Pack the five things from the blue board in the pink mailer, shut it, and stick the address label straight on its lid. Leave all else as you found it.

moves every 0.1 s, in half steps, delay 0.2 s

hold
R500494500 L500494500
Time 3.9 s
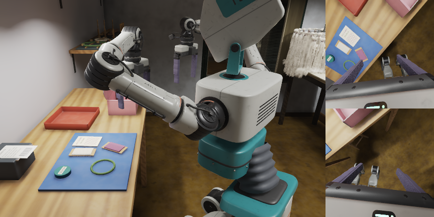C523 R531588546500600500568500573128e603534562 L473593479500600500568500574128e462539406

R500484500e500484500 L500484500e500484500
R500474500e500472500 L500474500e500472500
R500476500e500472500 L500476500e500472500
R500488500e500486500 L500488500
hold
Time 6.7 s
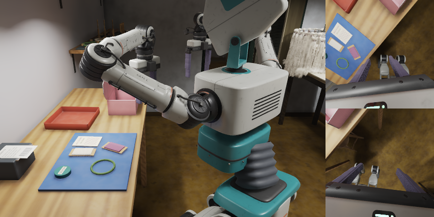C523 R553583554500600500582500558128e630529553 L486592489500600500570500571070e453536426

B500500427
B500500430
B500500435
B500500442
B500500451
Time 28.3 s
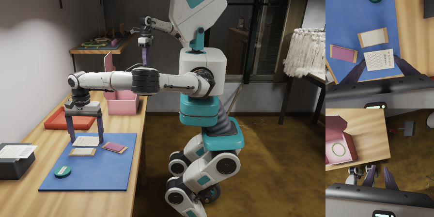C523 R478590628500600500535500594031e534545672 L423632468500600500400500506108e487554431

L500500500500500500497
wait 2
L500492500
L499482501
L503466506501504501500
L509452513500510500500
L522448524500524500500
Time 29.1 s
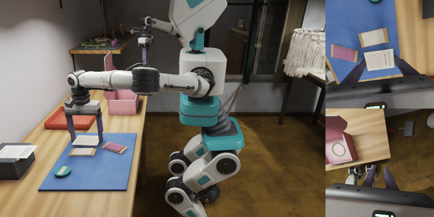C523 R478590628500600500535500594031e534545672 L423630469500600500400500506104e487553431

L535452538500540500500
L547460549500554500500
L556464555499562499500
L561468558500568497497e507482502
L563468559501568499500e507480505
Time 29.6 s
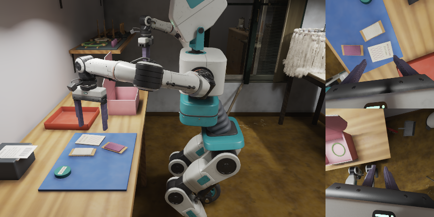C523 R478590628500600500535500594031e534545672 L433616480499600499411500546102e490549431

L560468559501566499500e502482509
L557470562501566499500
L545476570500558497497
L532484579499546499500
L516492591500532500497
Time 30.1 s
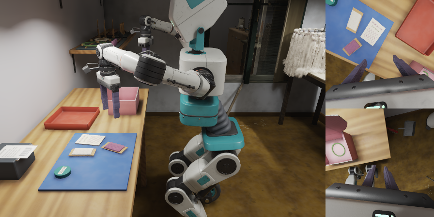C523 R478590628500600500535500594031e534545672 L448608495499600500451500587096e489544434

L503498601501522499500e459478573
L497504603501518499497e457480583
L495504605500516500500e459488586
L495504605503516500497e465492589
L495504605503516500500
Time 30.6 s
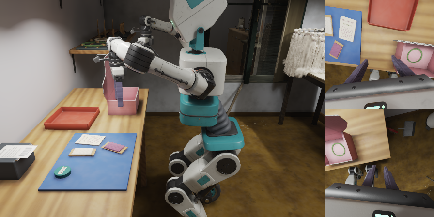C523 R478590628500600500535500594031e534545672 L450607521500600499476501597090e478539455

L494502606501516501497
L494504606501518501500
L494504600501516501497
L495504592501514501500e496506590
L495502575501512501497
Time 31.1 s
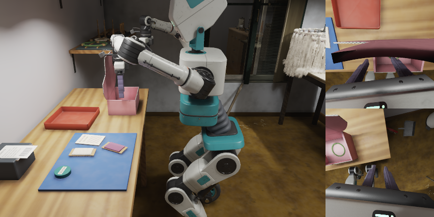C523 R478590628500600500535500594031e534545672 L449608551500600499492501600081e471540482

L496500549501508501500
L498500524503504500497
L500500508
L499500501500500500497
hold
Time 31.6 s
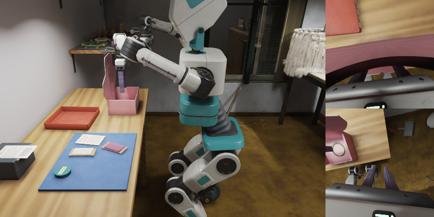C523 R478590628500600500535500594031e534545672 L448608565500600500500500600075e472541494

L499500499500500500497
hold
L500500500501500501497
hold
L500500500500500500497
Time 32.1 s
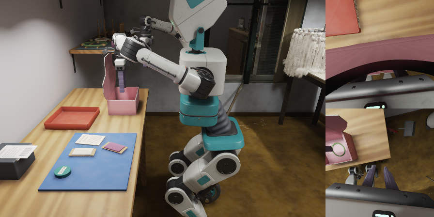C523 R478590628500600500535500594031e534545672 L448608565500600500500500600066e472541494

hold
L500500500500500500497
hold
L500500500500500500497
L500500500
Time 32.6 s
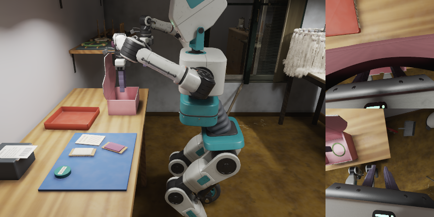C523 R478590628500600500535500594031e534545672 L448608565500600500500500600060e472541494

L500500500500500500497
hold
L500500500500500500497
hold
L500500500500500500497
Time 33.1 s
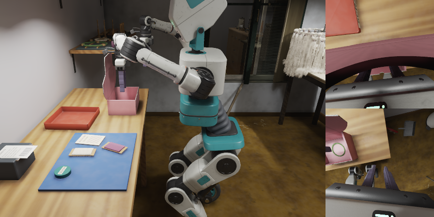C523 R478590628500600500535500594031e534545672 L448608565500600500500500600051e472541494

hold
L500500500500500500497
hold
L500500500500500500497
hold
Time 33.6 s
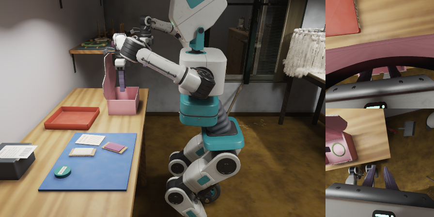C523 R478590628500600500535500594031e534545672 L448608565500600500500500600045e472541494

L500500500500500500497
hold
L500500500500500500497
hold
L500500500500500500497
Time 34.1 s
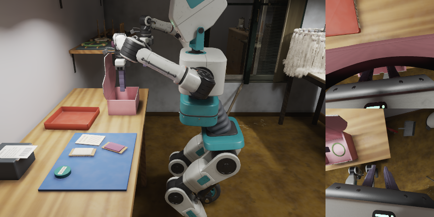C523 R478590628500600500535500594031e534545672 L448608565500600500500500600036e472541494

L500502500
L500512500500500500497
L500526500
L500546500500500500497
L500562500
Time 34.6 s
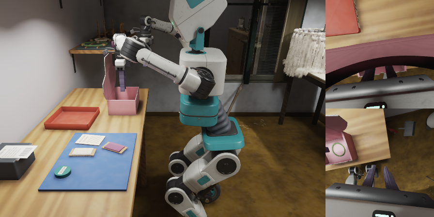C523 R478590628500600500535500594031e534545672 L448611565500600500500500600030e471542494

L500568500500500500497
L500566500
L501554501500500500497
L501540501
L500524500500500500497e500502503
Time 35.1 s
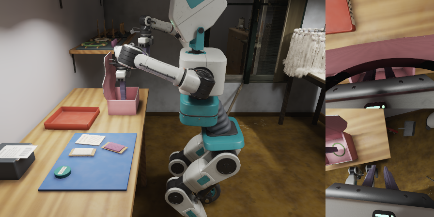C523 R478590628500600500535500594031e534545672 L448627565500600500500500600021e468550494

L500512500500500500540e501498501
L500502500500500500540
L500500500500500500540
L500500500500500500540
L500500500500500500540
